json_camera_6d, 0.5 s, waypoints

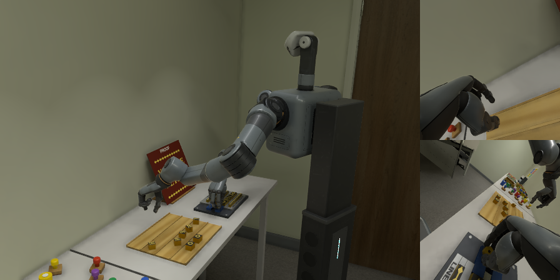R 42 301 1779, -1 96 27, -46 24 -85, 15, tips 17 28 123, 24 58 125, 6 61 124, -13 42 57. L -242 275 1530, -5 96 28, 97 11 -19, 16, tips 16 -24 123, 25 -68 125, 6 -44 75, -13 -40 66. Base. Camera 1613, 2 -96 -27
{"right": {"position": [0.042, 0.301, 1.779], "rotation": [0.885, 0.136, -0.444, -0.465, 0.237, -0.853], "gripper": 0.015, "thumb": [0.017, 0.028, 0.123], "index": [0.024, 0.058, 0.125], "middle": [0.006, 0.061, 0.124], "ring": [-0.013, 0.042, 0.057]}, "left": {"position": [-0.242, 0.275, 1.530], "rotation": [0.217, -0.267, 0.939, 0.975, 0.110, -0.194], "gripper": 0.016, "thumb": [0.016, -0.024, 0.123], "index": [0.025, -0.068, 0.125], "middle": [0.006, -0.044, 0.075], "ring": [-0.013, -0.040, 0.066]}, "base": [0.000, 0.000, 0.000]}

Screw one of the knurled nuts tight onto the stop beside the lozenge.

{"right": {"position": [0.041, 0.303, 1.779], "rotation": [0.886, 0.136, -0.444, -0.464, 0.238, -0.853], "gripper": 0.000, "thumb": [0.018, 0.037, 0.121], "index": [0.024, 0.053, 0.123], "middle": [0.006, 0.057, 0.123], "ring": [-0.013, 0.043, 0.056]}, "left": {"position": [-0.242, 0.276, 1.530], "rotation": [0.217, -0.267, 0.939, 0.975, 0.110, -0.194], "gripper": 0.016, "thumb": [0.016, -0.024, 0.123], "index": [0.025, -0.069, 0.125], "middle": [0.006, -0.044, 0.074], "ring": [-0.013, -0.040, 0.066]}, "base": [0.000, 0.000, 0.000]}
